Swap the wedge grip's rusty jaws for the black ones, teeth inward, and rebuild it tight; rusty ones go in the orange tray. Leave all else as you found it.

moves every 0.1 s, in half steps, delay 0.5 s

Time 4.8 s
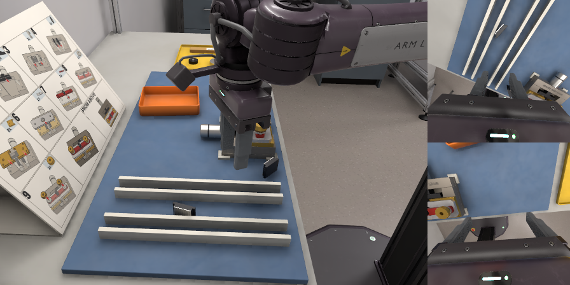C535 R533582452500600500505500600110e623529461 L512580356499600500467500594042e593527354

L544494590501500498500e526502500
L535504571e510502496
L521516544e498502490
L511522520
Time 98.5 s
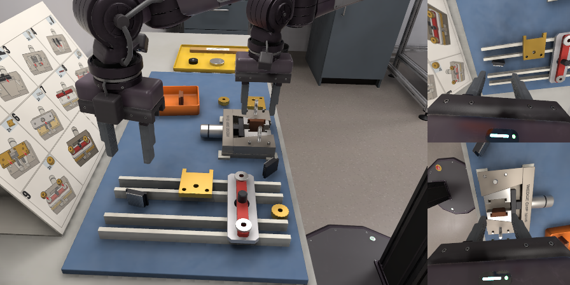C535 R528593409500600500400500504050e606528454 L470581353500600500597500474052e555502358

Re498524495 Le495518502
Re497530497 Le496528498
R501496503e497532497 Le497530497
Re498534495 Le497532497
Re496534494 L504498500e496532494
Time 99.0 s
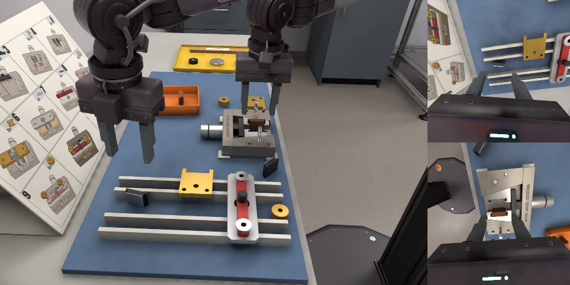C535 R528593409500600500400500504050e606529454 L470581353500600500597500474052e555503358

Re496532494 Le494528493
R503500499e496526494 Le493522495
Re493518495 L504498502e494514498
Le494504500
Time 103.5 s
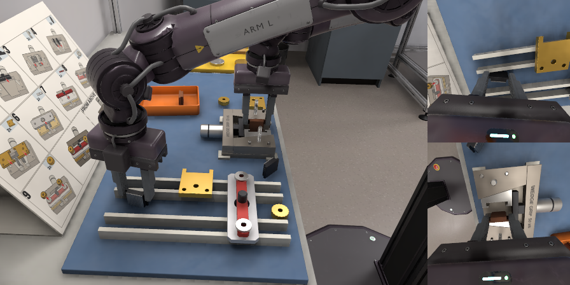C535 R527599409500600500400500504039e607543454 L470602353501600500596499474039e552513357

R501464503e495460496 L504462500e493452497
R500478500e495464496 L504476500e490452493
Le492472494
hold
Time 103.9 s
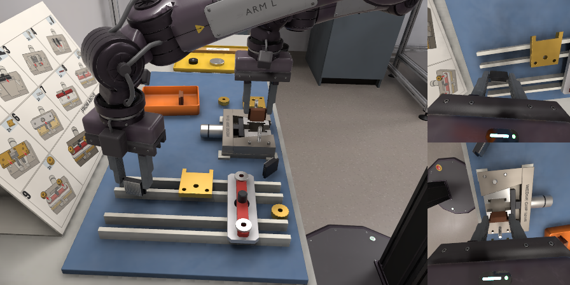C535 R528590409500600500400500503039e607535454 L470592354501600500596500474039e553506357

hold
hold
R504498502
R496500509499504502500
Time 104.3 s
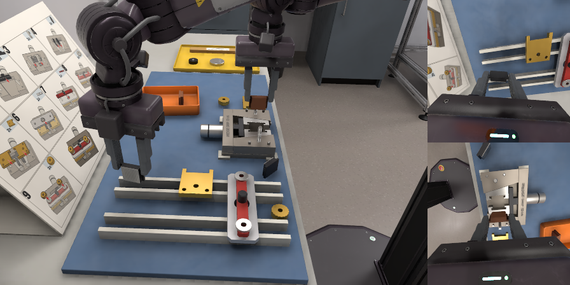C535 R527585409500600500400500504039e607529454 L470587353501600500596499474039e552500357

R481502518499510502500
R459504535500532500500
R437508551500564500500
R423512565499586502500
R415512573499598502500
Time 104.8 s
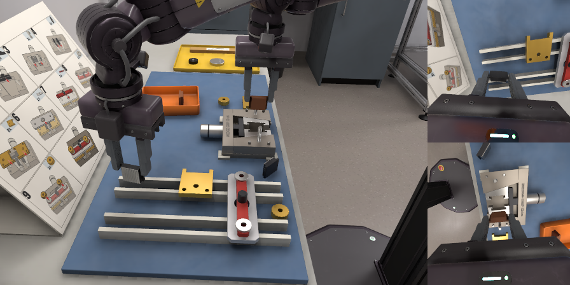C535 R527585409500600500400500504039e607529454 L470587353501600500596499474039e552499357

R418510570500596500500
R429508559500584500500
R442508549500570500500
R455506540501558503500
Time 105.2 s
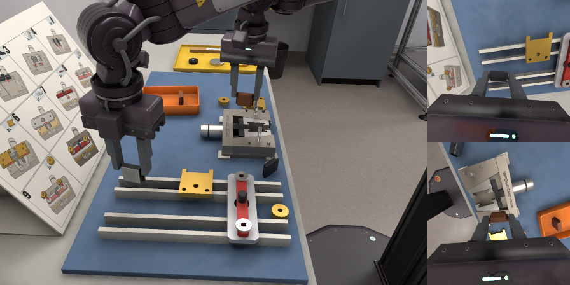C535 R516587419500600500408500539039e599527453 L470587353501600500596499474039e552499357

R460510537501550503500
R458520539500546500500
R466530529500536500500
R486536512
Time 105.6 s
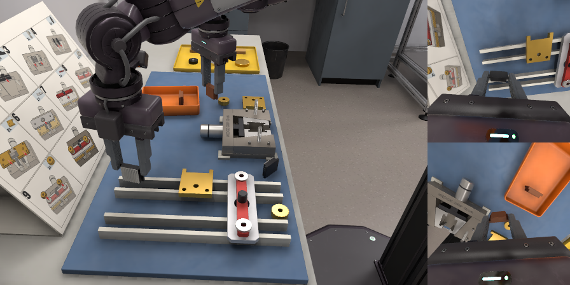C535 R501590432500600500448501585039e589523451 L470588353501600500596499474039e552499357

R501532503
R504520500499500502500
R506510500
hold
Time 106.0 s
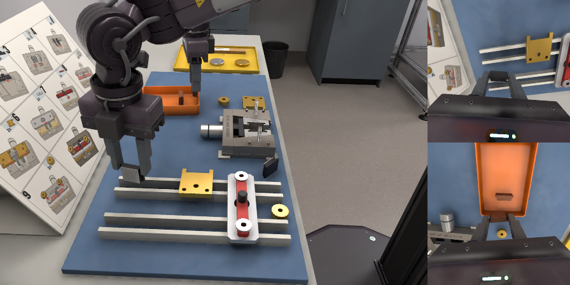C535 R489594442500600500490500600039e575515449 L470587353501600500596499474039e552500357

hold
hold
R504500502500500500511
hold
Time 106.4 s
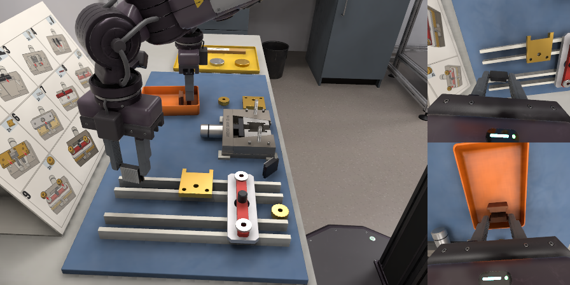C535 R488601443500600500494500600039e573514448 L470587353501600500596499474039e552500357

hold
hold
hold
hold
R504492502 L508494501499500502500
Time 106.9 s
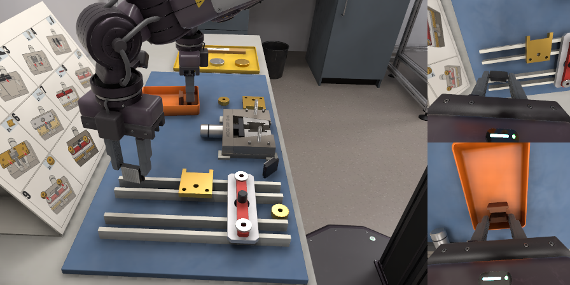C535 R488601442499600500494500600039e573514448 L470587353501600500596499474039e552499357

R504478502 L521496513
R504468500 L531496524499500502500
R506476502 L523496518e520522509
R506490502 Le511514489
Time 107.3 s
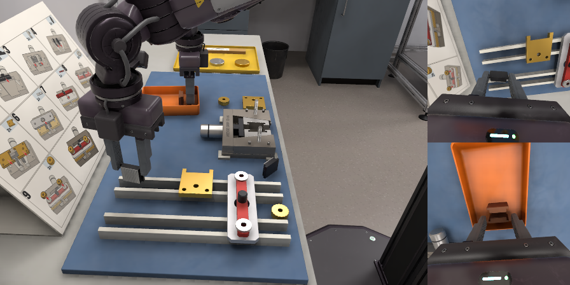C535 R488602443500600500494500600050e573514448 L470587353501600500596499474039e552499357

Le509510480
Le509510480
Le506508481
Le503506482
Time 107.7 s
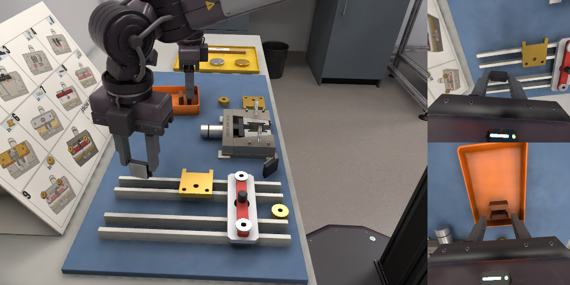C535 R488597442499600500494500600050e574515448 L473587357499600500596501474039e557504360

Le500502480
R507492505500496500520 L518496514500498500500
R513478510500490500500 L544496540500494500500
R527472518500478500500 L569498568500492500500
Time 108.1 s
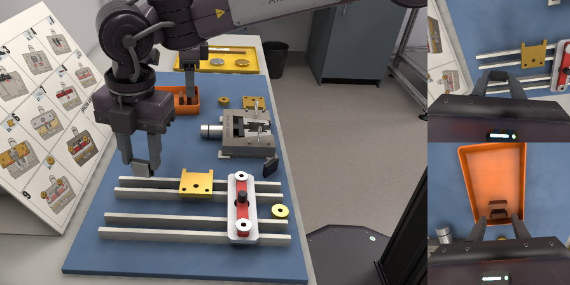C535 R488597442500600500494500600050e575515448 L473588357500600500596500474039e561510355

R548480529500456500500 L582498583500490500500
R566490539500434500500 L587498587500490500500
R576500545500418500500 L588500585500490500500
R585506551500408500500 L585500586500490500500
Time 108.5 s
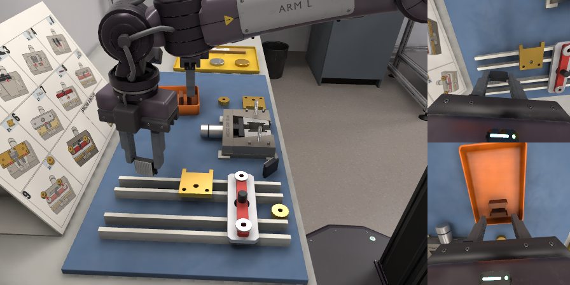C535 R489595443500600500491500600050e577517449 L478587361500600500597500476039e567515354

R592508554500400500500 L583500585500490500500
R592508554500400500500 L582500583501488498500
R587508552500408500500 L584500583501488498500
R575506543500424500500 L579502579500490500500e535508500
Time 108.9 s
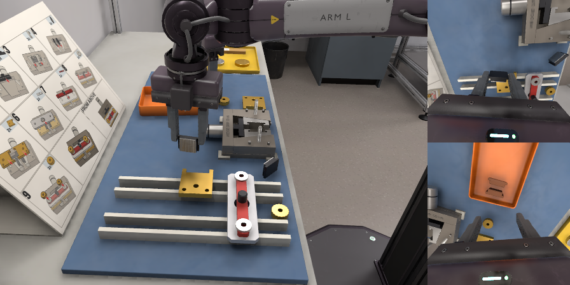C535 R500592449500600500454500589070e588523454 L494587376499600500598501482039e580522357

R555504530500456500500 L570508566500492500500
R533502519500484500500 L553516549
R515500506 L530522528
R504498500501500498500 L512522512
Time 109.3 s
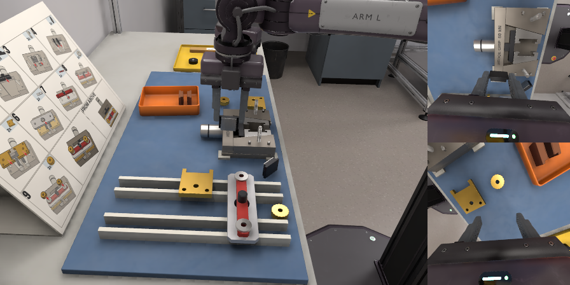C535 R523594462500600499403500524070e613530461 L516588398499600500600501492039e595527358

R501498498
L503502499500498500500
L503498497
hold
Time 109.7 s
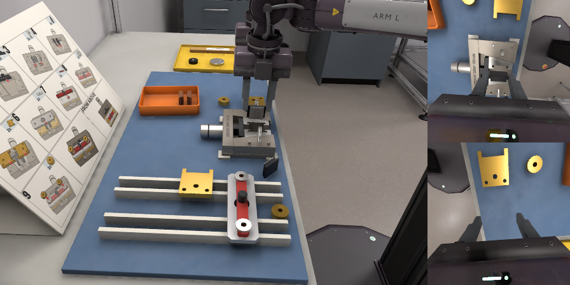C535 R531595467499600499400499504070e620530461 L528591409499600499600501496039e600528359

hold
hold
R502500496 L499500497
R500498494 L497500497
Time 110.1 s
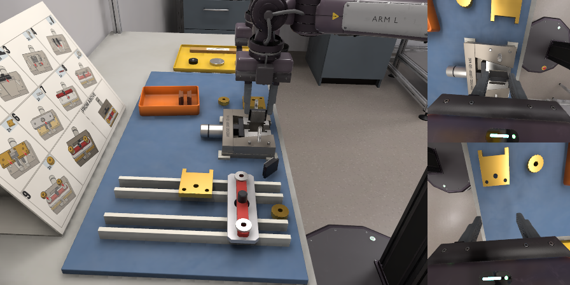C535 R531595467500600499400500504070e620530461 L528593410500600499600500497039e601528360

hold
L502498496
hold
hold
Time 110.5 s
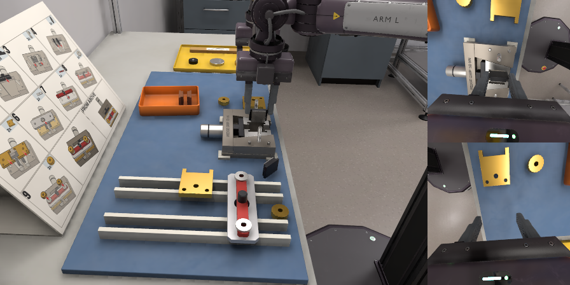C535 R531595467500600499400500504070e620530461 L528593410500600499600500497039e601528360

L502504501
L502510501503502499500
L500516500
L503522499
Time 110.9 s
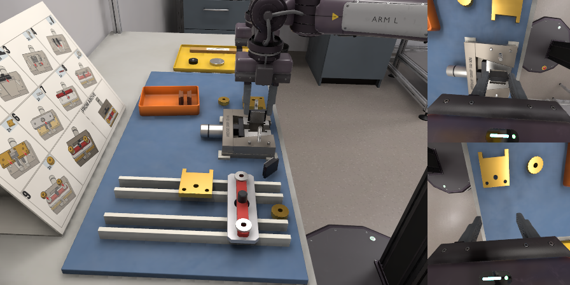C535 R531595466500600499400500504070e620530461 L528593409500600499600500497039e601528360

L503520499
L503516499e499500497
hold
hold
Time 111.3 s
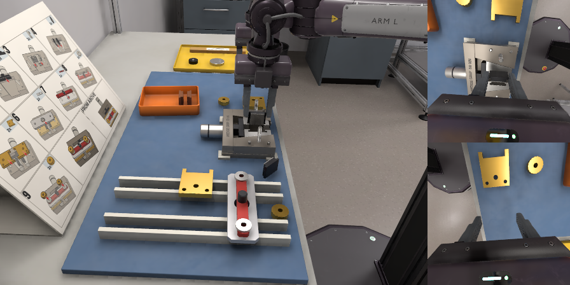C535 R531595466500600499400500504070e620530461 L528596409500600500600500496039e601528361

hold
L501502498500500500510
hold
hold
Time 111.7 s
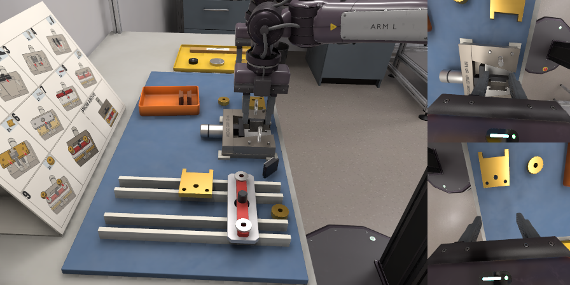C535 R531595466500600499400500504070e620530461 L528599409500600500600500496039e601528361

hold
L503496499500500500503
L503480499
L502462496499502502500
L503458488499518502500
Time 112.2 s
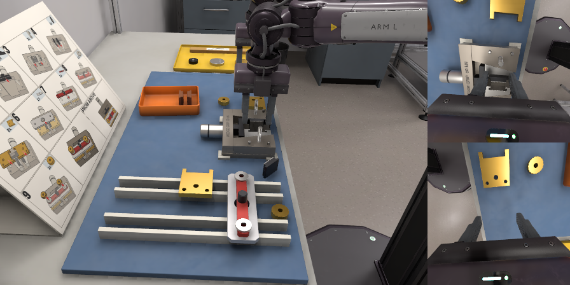C535 R531595466500600499400500504070e620530461 L528599409500600500600500496049e601528361

R502498494 L504464480500540500500
R503500482 L508472466501566498500
R501500466 L508480456500586500500
R501500442 L508488451500588500500
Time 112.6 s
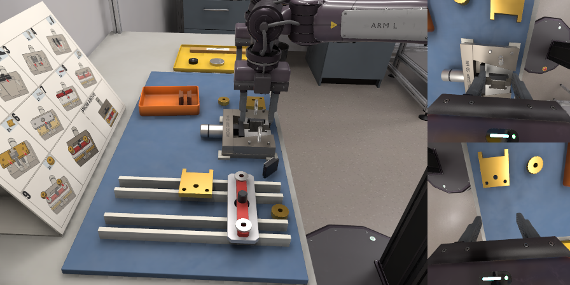C535 R531595466500600499400500504070e620530461 L527597410500600500600500496052e601528361

R500502422 L508494451500586500500
R500510422 L509498447500594500500
R501518435 L509498443500600500500
R503522458 L509498447500596500500
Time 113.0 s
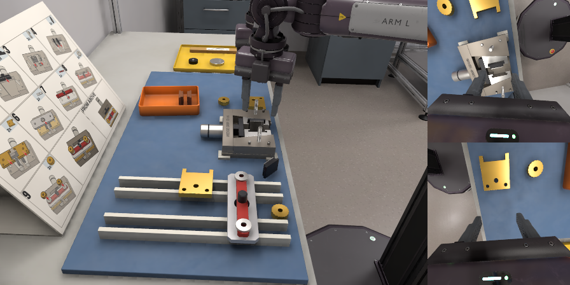C535 R531595462500600499400500504070e620530461 L528589403500600500586500449052e604529353

R500520478 L510498452500590500500
R501512492 L508502449500594500500
R503504499 L509508447498598499500
L508516456498588499500
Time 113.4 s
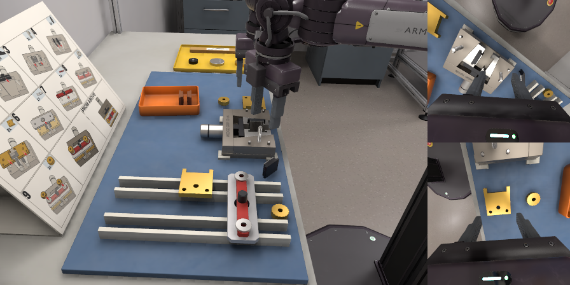C535 R530598446500600500400500504070e618530462 L529588391500600500531501405052e610530349

L507524468500570500500
L504530480500544500500
L502530490500522500500
L502518496
